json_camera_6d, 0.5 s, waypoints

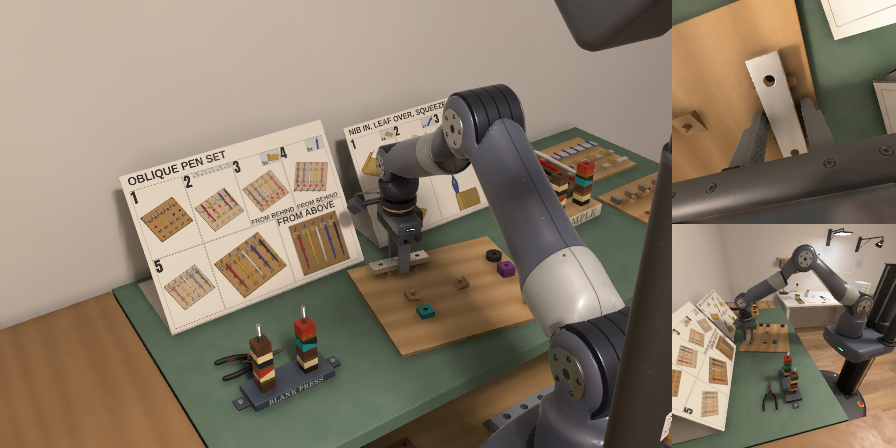R 126 75 1499, 5 85 52, -34 -48 81, 36. Base. Camera 876, -4 -85 -52
{"arm": {"position": [0.126, 0.075, 1.499], "rotation": [-0.940, 0.215, -0.264, -0.337, -0.475, 0.813], "gripper": 0.036}, "base": [0.000, 0.000, 0.000]}

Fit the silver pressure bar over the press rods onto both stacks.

{"arm": {"position": [0.127, 0.077, 1.499], "rotation": [-0.943, 0.211, -0.256, -0.329, -0.478, 0.815], "gripper": 0.000}, "base": [0.000, 0.000, 0.000]}
